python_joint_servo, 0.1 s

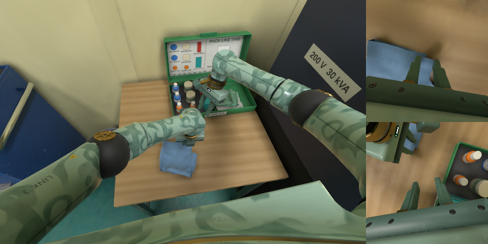R joints 56 27 -60 62 105 -101 -59, 512 -187 135, -14 27 -95, 89 45 0, 33. L joints 57 -19 -103 36 79 -72 82, 429 -101 25, 14 1 -99, -12 -99 -3, 25. Torso joints 443. Base. Head -11 56. Camera 105 -14 688, 55 -11 -83, -20 -98 0
right.servo_j([0.978, 0.463, -1.048, 1.085, 1.839, -1.763, -1.027])
right.gripper.move(0.033)
left.servo_j([0.995, -0.337, -1.804, 0.627, 1.386, -1.249, 1.423])
left.gripper.move(0.025)
torso.move(0.443)
base.move(0.000, 0.000, 0.000)
head.move(-0.199, 0.980)

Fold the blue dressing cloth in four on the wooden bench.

right.servo_j([0.977, 0.462, -1.048, 1.083, 1.838, -1.761, -1.029])
left.servo_j([1.013, -0.350, -1.872, 0.612, 1.445, -1.221, 1.420])
base.move(0.000, 0.000, 0.001)
head.move(-0.198, 0.980)
